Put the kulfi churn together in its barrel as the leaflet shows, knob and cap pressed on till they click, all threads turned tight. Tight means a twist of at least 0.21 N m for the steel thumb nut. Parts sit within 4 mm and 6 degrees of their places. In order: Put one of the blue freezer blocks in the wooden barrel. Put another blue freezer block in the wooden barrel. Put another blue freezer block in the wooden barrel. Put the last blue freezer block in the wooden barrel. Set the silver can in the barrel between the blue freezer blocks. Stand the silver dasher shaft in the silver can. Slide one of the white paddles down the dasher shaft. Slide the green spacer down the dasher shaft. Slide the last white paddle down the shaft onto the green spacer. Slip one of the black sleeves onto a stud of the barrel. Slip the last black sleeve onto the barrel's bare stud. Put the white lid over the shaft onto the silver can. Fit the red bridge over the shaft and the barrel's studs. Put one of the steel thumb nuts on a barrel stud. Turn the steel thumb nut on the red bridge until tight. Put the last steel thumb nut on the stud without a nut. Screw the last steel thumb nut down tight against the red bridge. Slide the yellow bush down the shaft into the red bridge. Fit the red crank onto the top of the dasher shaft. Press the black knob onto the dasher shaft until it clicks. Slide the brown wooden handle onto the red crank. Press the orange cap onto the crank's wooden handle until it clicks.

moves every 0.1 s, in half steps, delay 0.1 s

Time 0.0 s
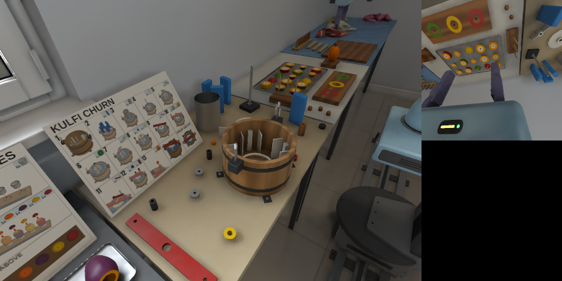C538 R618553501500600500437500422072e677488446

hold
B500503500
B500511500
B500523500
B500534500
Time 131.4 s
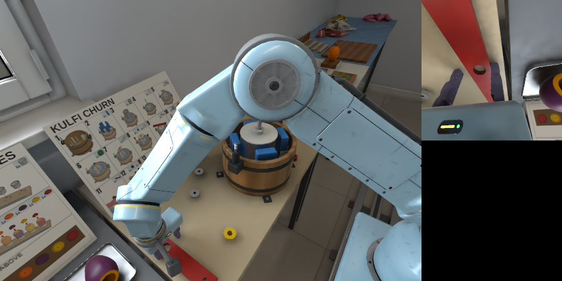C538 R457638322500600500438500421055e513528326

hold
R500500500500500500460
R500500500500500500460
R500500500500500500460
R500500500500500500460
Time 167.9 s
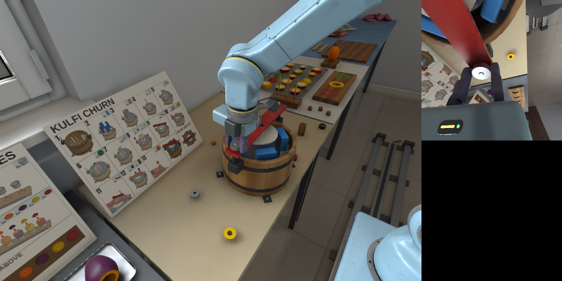C538 R510591363500600500576500435036e573494340

R505500515500394500500
R501500514500406500500e520514536
R500500512498428500483e516514534
R499500508498456500500
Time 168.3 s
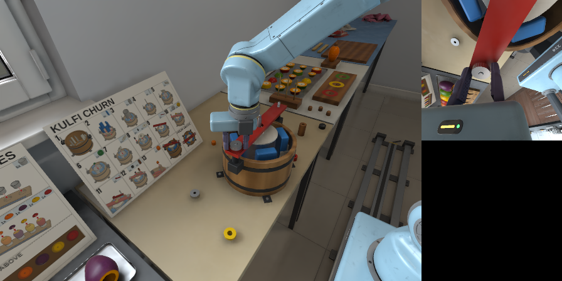C538 R511591366500600500600500505036e577496346

R494500501500482500500
R496500499
hold
hold
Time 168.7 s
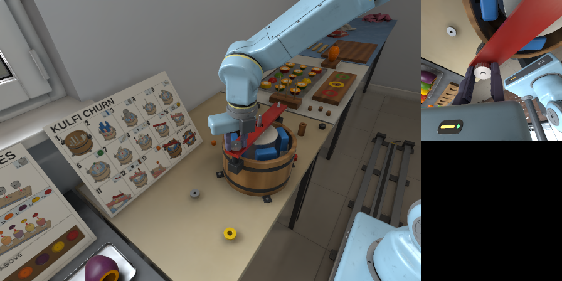C538 R510591367500600500597500525028e577498349

R503500496500524500500
R503500493500550500500
R502502490500578500500
R500502488500598500500
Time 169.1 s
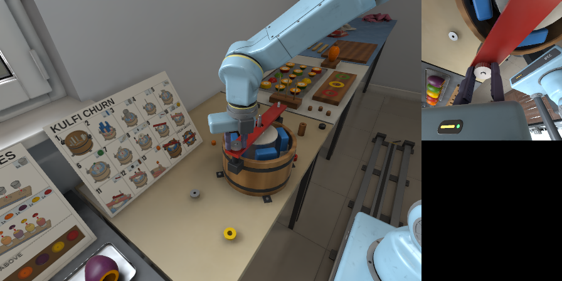C538 R510591367500600500600500508028e576497347

R496502487500606500500
R494502489500606500500
R492502490500606500500
R489502492500606500500
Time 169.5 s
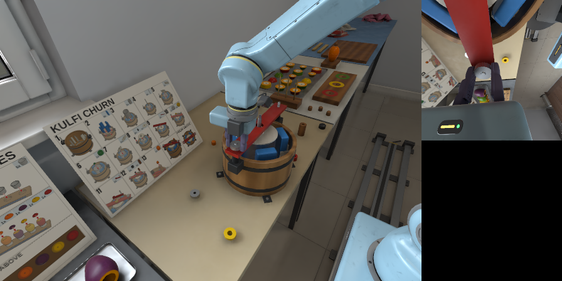C538 R510591364500600500578500438028e573495341

R487502493500604500500
R486502497500602500500
R486502499500602498500
R485502503500604498500
